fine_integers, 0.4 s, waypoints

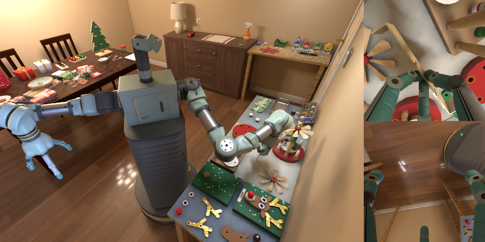R 304 -418 284, 0 0 -100, 0 100 0, 142, tips 0 -82 147, 71 41 147, -71 41 147. L 317 527 79, -11 -9 -99, -75 -65 14, 0, tips 0 9 147, 6 -5 146, -6 -5 146. Base. Camera 855 21 849, -75 13 -64, 21 98 -6
30390,-41823,28397,-1,-31392,4,14210,0,-8185,14667,7070,4081,14674,-7072,4081,14673,31700,52690,7876,27400,-12593,-900,13,0,880,14695,598,-471,14634,-624,-467,14608,0,0,0

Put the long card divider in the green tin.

30372,-41822,28402,-1,-31393,-13,14210,0,-8180,14669,7068,4079,14675,-7068,4079,14675,31284,53909,23092,27375,-12724,-794,0,0,-2,14242,-304,222,14014,243,125,14029,-1,-13,-2
